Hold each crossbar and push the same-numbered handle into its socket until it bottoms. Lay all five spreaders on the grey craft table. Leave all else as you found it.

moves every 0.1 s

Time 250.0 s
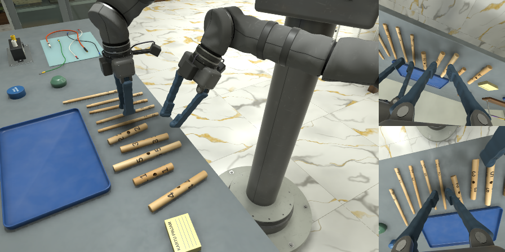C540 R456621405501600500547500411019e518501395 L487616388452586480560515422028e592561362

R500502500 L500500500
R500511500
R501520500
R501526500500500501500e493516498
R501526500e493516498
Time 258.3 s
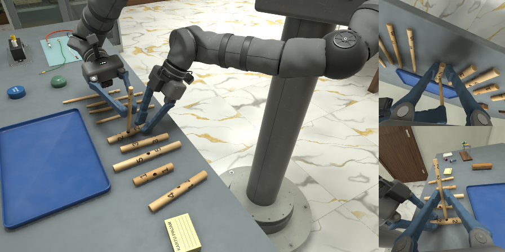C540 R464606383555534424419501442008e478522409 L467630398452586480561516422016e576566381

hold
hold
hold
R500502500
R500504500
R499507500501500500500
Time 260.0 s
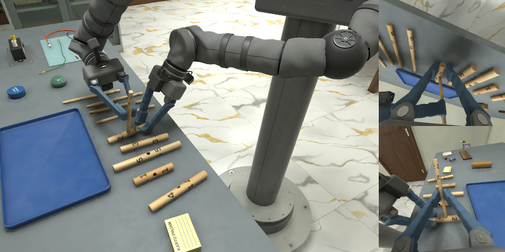C540 R463609384554534423418500442008e477525409 L467630398452586480560516422016e575566381

R498509505
R498507504
Re496502503
hold
hold
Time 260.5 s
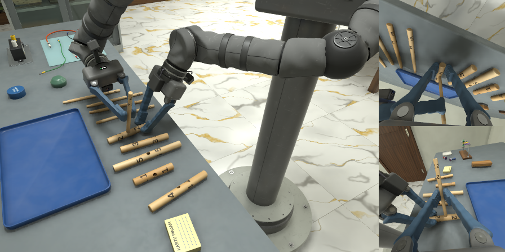C540 R463610385555534423418500442008e476526410 L467630398452586480560516422016e575566381

hold
R500503502 L500501500
R500500501 L500500500
R500498501 L500498500
R500495501 L500497500
R500493500500500500500 L500495500
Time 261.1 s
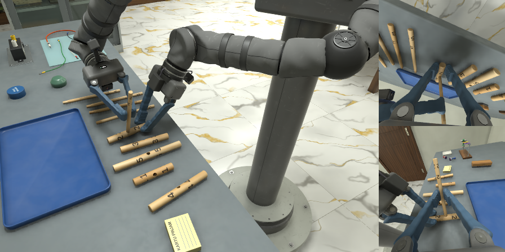C540 R463610385554535423418500442008e476525410 L466630398452586481560516422016e576565381

R500493500 L500495499499500500511
L500496499
R500498500
hold
hold
hold
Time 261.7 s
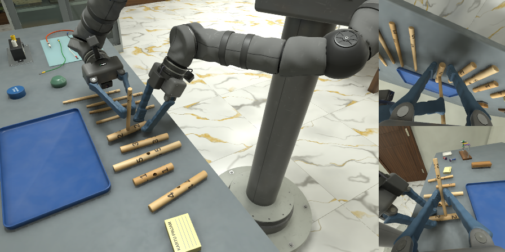C540 R463608385554534424418500442008e477523410 L467628398452585480560516422027e576565380

L506492503e502495493
R500498500 L512485506501501499500
R499488501501499500500 L520478504501502496500
R495479503502497502500 L524478499502505492500
R483479509506491506500 L524485489502508485500
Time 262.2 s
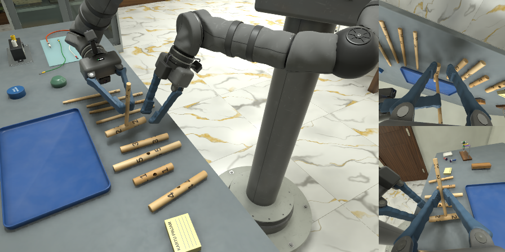C540 R462604386555536425419500441008e477520410 L473621399456588483558514420027e578562375

R471486515509484510500 L523494479503512480500
R460495521512478513500 L519500475503513478500
R456501524514476515500 L516501476503512479500
R454505525514476517500e486507512 L512501482502509483500
R453506525513476518500 L509500487501507488500
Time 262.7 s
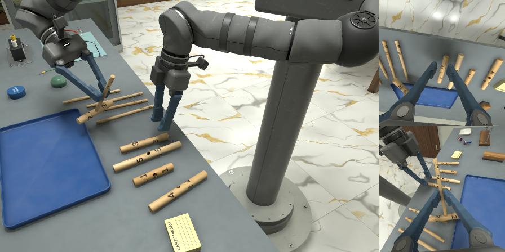C540 R446602394565558451440499420008e473519413 L480621390479597492547503412027e575555374

R453508525511476519500 L505500492
R453509525509475520500 L502500496500502497500
R452511524507475521500
R451513524506475521500 L500500500
R451515524505476522500e492511509
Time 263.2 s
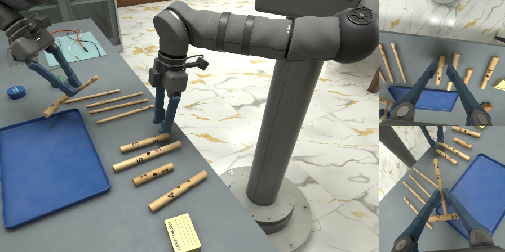C540 R423607406555583487478499402008e466525419 L482621388484598493544500410027e574553375

R451516524503475522500
R450517523501475523500
R450519523499475523500
R449521522498475523500
R449521522496475522500
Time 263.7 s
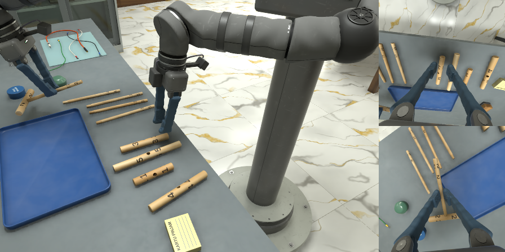C540 R401614416527596503516498401008e464529422 L482621388484598493544500410027e574553375

R450523521495476522500e499504502
R452523520494477521500
R459525517494480518500
R468526513495484515500
R481527508
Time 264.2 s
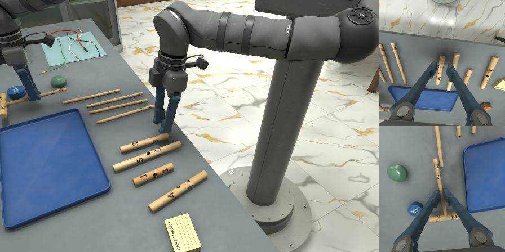C540 R383625423501600499546499411008e462533425 L482621388484598493544500410027e574553375

R492527504498496505500
R498523501
R500517500
R500509500
R501505500500500500512
hold
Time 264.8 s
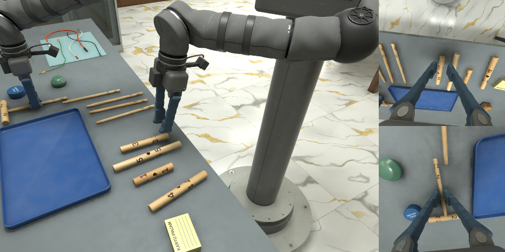C540 R382631424498600498548499412007e461538427 L482621388484598493544500410027e574553375

hold
hold
R500502500
hold
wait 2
R499490501
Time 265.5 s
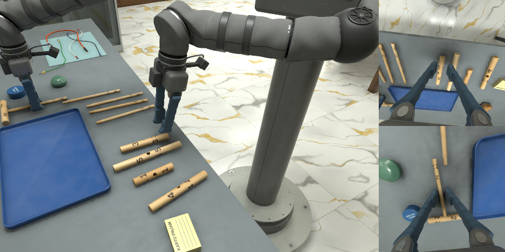C540 R382632423498600499548499412019e461538426 L482621388484598493544500410027e574553375

R502478501
R518471500500501500500
R538474500500502500500e530462462
R557483499
R568491500501503499500
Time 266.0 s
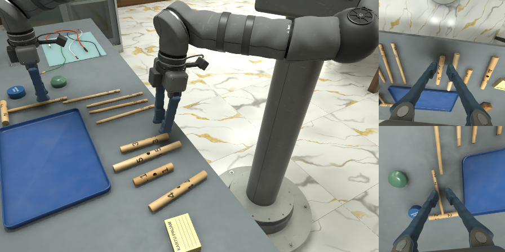C540 R389623424498600498546499411020e470526415 L482621388484598493544500410027e574553375

R573496500
R575499500502503498500e552478465
R575499500501503498500
R575499500501504498500
R571499501501503498500
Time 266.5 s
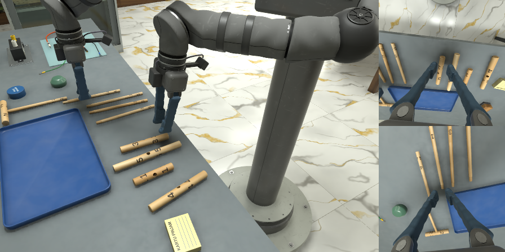C540 R424622424498600499542499409020e494516400 L482621388485599493544500410027e574553375

R565499500501503498500e547488483
R552500500501502498500e537490488
R538500500
R522500501
hold
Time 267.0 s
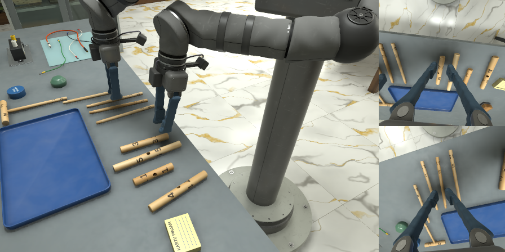C540 R445621424499600500540500408020e510512394 L482621388484598493544500410027e574553375

hold
hold
hold
R500511500500501499500 L500510500
R501520500 L501519500
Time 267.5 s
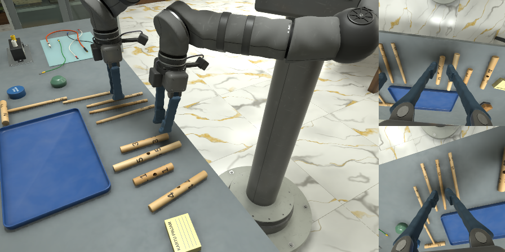C540 R446622424500600500539500408020e510513394 L482621388484598493544500410027e574554375

R501527500 L501526501
R501526500501500500500 L501525501
R500521500 L500521501
R500516500 L500516500
R500509500 L500509500
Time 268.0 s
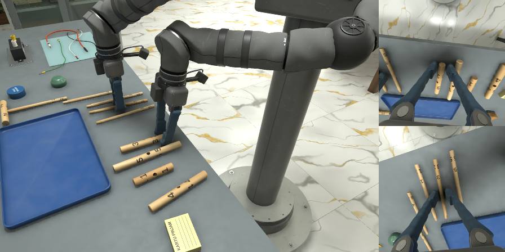C540 R446632424501600501539500408020e509521394 L482631388484599493544500410027e574559378

L500504500
hold
R500504500500500500490 L500503500500500500490
R500504500500500500490 L500503500500500500490
R500504500500500500490 L500503500500500500490
hold
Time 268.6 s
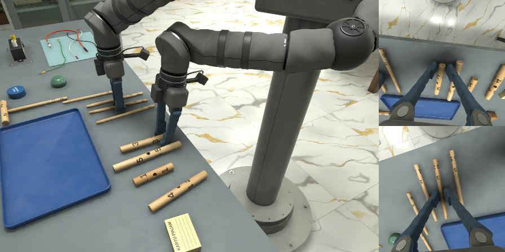C540 R446632424500600500539500408011e509521394 L482632388484598492544500410026e574559378

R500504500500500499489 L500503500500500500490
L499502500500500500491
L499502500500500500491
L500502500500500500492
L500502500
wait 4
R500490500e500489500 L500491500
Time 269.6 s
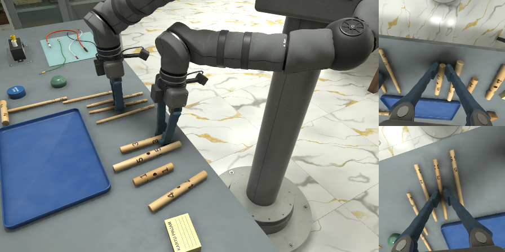C540 R446632424500600500539500408008e508522394 L482632388484598492544500410016e574559378

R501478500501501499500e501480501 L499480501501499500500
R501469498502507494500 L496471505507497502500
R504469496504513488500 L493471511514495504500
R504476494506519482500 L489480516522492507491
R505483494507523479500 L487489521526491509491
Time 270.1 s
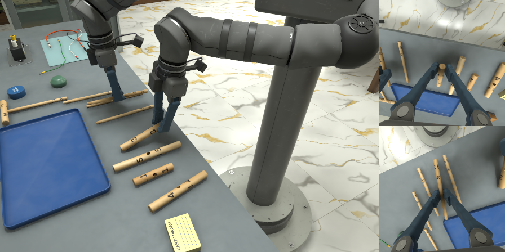C540 R447622423512599503527500404010e505513395 L480622391480598505548514414018e575557375

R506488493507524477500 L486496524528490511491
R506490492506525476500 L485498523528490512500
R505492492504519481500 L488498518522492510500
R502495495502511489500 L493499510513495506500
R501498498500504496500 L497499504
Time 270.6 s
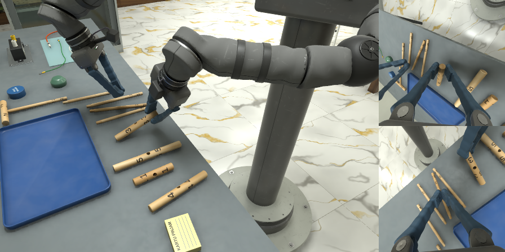C540 R449618420541591503497505400000e491515401 L474621400464587534554549432016e581566374

hold
hold
R499501501500498503519 L498502503502497504500
R499502502499495507500 L496503507505493508500
R498504503498492512500 L494506511509489513500
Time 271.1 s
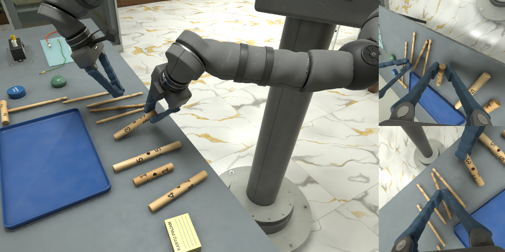C540 R449618420539592503498504400000e492515401 L474621401459584536554554435016e584569374

R498505503497490516500 L492507514511485517500
R496506504496489519500 L490509517513483519500
R496506504496488520500 L488508518514482521500
R496505504497488519500 L487507518514482521500
R497504504497490516500e529500491 L487507516513483520500
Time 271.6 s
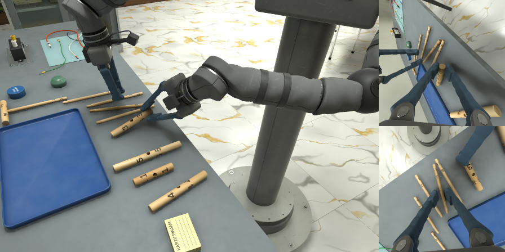C540 R447620422514599502514500401019e507515395 L469625408431562536549577460016e598587379

R497503503498492513500e521500494 L490506513510486516500
R498502503498494509500 L492506510508489513500
R499501501499497506500 L494505507505492509500
L495505505504494507500
R500501500500500501500 L497504503503496504500
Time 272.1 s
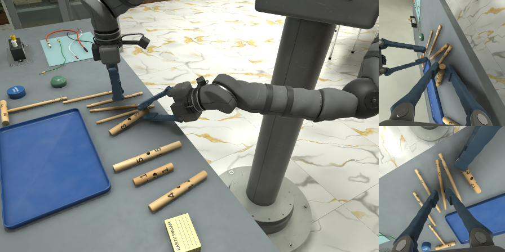C540 R447621423500600500522500402019e513515393 L466627412416545530539589476016e604598390

hold
hold
R500500500 L500501500
hold
R500501500
R500510500
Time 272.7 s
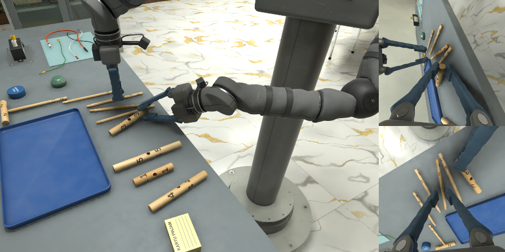C540 R447622423500600500522500402019e513515393 L465628412414542529537590479016e605599391

R500520500
R501526500
R500525500
R500520500501500500500
R500515500
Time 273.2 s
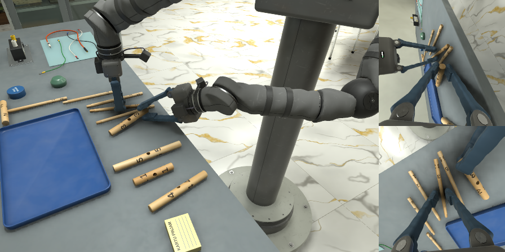C540 R447631422500600500522500402019e512523393 L465628412414542529537590479016e605599391

R500510500
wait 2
R500504500500500500491
R500504500500500500491
R500504500500500500491
hold
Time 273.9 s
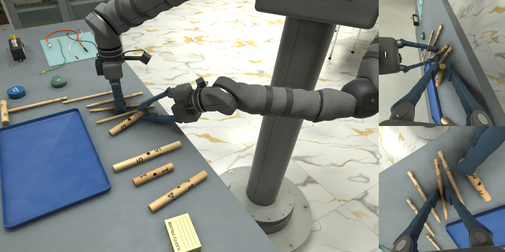C540 R447632422500600500522500402018e512524393 L465628412414542529537590479016e605599391

hold
R500503500500500500489
hold
hold
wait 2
R500491500e499490500
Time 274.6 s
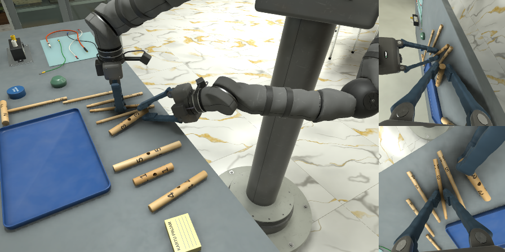C540 R447632422500600500522500402008e512524393 L465628412414542529537590479016e605599391

R500480499500501499500
R502468495501504495500
R506465491502509489500
R508470485504514482500
R511477482504518478500
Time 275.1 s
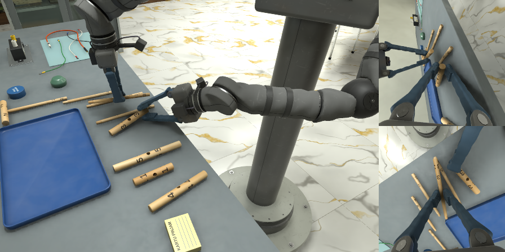C540 R448621420510599501513500401008e510515394 L465628412414542529537590479016e605599391

R512482480504519476500
R512483479502520475500
R512483479500520475500
R512483478499520475500e461501517
R512483478497520475500e464506517
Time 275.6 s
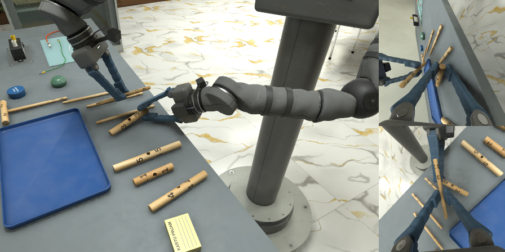C540 R453614412542591498487504401008e495512400 L465628412414542529537590479016e605599391

R511483477496520475500e468512516
R511483477494521476500e470514515
R510483476492521476500e472511516
R510483476491521477500e471504519
R509483477490520477500
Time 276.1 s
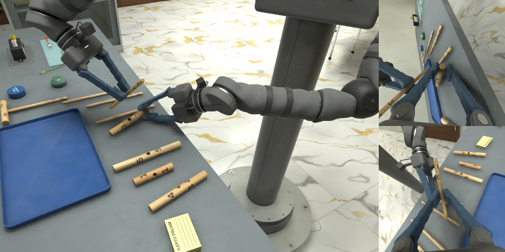C540 R459606400569567473457507410008e482517406 L465628412414542529537590479016e605599391

R509483477488520478500
R509484478488520479500
R508488482488518482500
R507493488490515485500
R506503498494509491500
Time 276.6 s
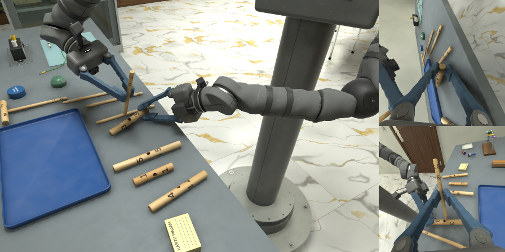C540 R463600392573538444436510424008e472516414 L465628412414542529537590479016e605599391

R505509506
R503510508499501499500
hold
hold
hold
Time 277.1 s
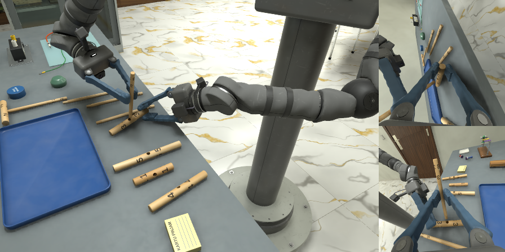C540 R464603394572533440434510426008e470519416 L465628412414542529537590479016e605599391

hold
R497502501499502498500
R494504503498504496500
R492505504498505495500
R492504504498505495500
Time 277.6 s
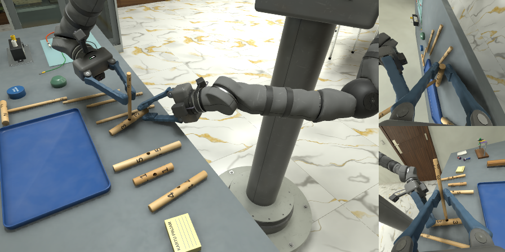C540 R462604395571529436431512428008e467521419 L465628412414542529537590479016e605599391

R495502502
hold
hold
hold
R500502500
R500504500
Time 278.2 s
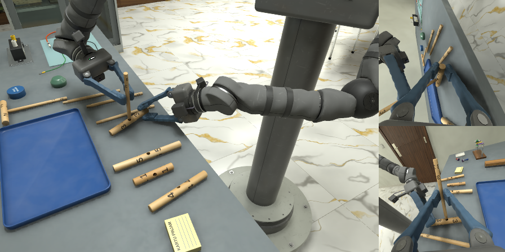C540 R461604395571527435430513430008e465522420 L465628412414542529537590479016e605599391

R500506500
R499507501
R499505501500500501500
hold
R500502501
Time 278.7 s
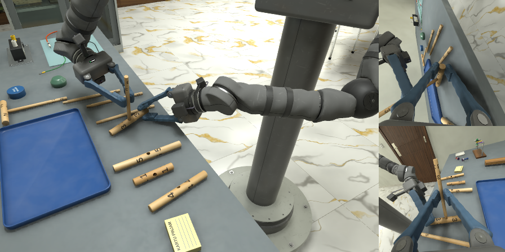C540 R461606395571527435430512430008e465524420 L465628412414542529537590479016e605599391

hold
hold
R499503502
R498505503
R498507503
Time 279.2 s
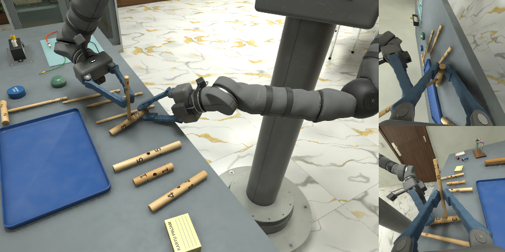C540 R461606395571527435430512430008e465525421 L465628412414542529537590479016e605599391

R498508504
R498508504
R498509505
hold
hold
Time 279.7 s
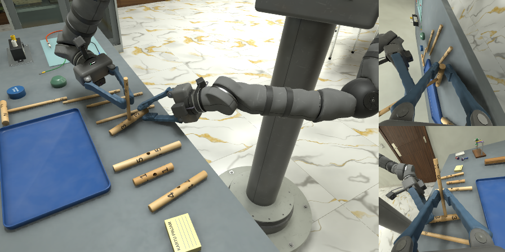C540 R460608396570527434430512430008e464526421 L465628412414542529538590479016e605599391

hold
R499503502 L499500500
R500500502
R500498501 L499498500
R500495501501500500500e499492501 L499496500
R500493500 L500494499
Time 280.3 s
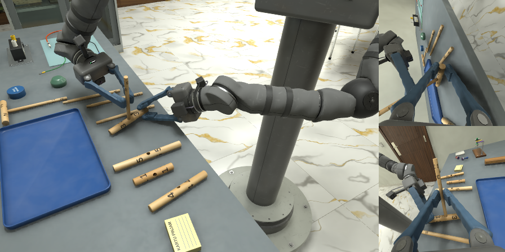C540 R460607396570527435430512430008e464525421 L465627413414542529537590479016e605599391

R500493500 L500494499500500500511
hold
hold
hold
hold
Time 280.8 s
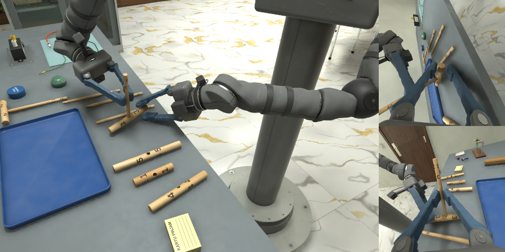C540 R460606396571527435430513430008e464523422 L465626412414542529537590479027e605599391

hold
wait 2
L511495501
R500498500 L524490499499500499500
R499488502501500501500 L535489488497503493500
R497480507502499503500 L538491474494506486500
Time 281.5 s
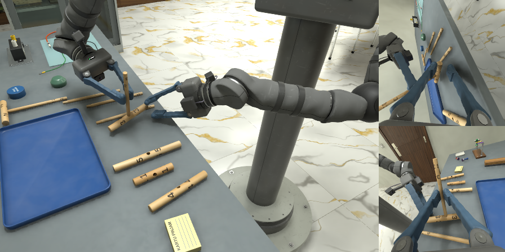C540 R460604397570528435430513430008e464522421 L473623411416546529541588477027e610600389

R490485523508497510500 L536495459491510479500
R484499540514494516500 L534498451489512474500
R478512554519492522500 L532500445487514471500
R475519559520491524500e515502484 L531500443485514470500
R474521562520491526500e517509483 L532499442484514471500
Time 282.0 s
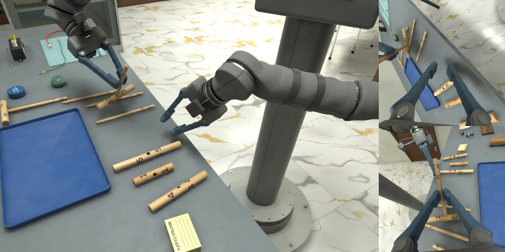C540 R452605416563560450433510426008e469516417 L488623389446579530564562453027e607582367

R473522563520491526500e519516481 L532498442483514472500
R473522563520491527500e522523480 L532497442482514473500
R473522563519491528500 L531497442481513473500
R472522563519492528500 L529497444480513475500
R472521563518492529500 L527497448481512478500
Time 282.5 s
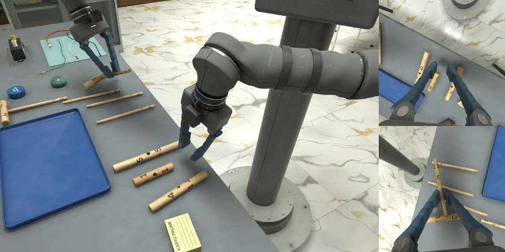C540 R440615443536590478439505421008e477526409 L501622365485598512568520429027e596560358

R472521562517492529500e524545488 L522498458484509482500
R473520560516491529500e523548492 L516498470489506487500
R476521553514493525500e520548497 L509498483493504492500
R481523542511494520500
R489526526507497513500
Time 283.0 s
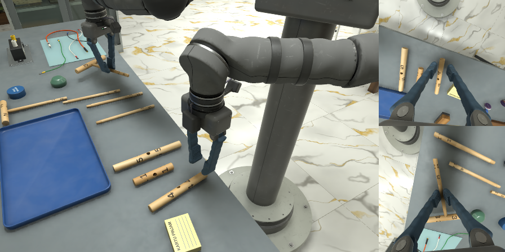C540 R430624465502600499447500415008e485545407 L507621355500600500563500422027e590553359

R495528513
R499524504
R500518501
R500510500
R500505500500500500511
